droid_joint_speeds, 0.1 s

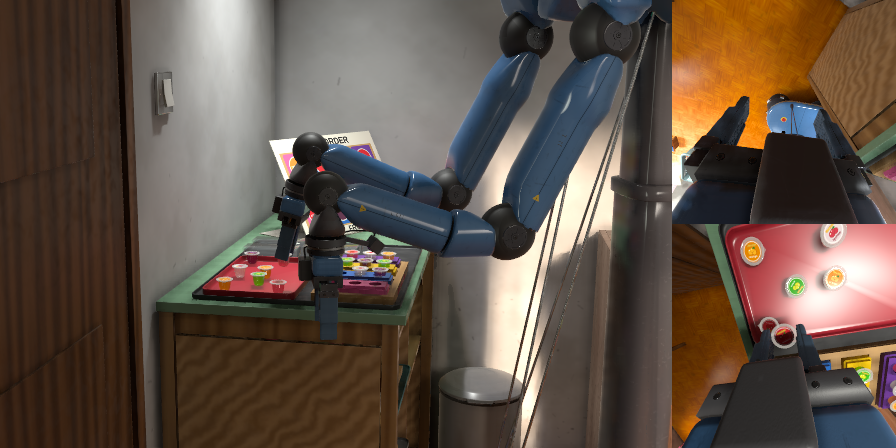R joints -8 21 93 -6 -101 22, 597 -167 93, 24 -7 -97, -27 -96 0, 34. L joints 1 19 90 0 -109 -1, 546 225 57, 0 0 -100, 0 -100 0, 94. Torso joints 697. Base. Camera 680 1712 524, -10 -98 -19, -99 10 1

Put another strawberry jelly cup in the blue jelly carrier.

[0.01, -0.64, 0.90, -0.01, -0.25, -0.03, 1.00, 0.00, -0.01, 0.01, 0.00, 0.00, 0.00, 0.00, 0.000, 0.000, 0.000, 0.00]
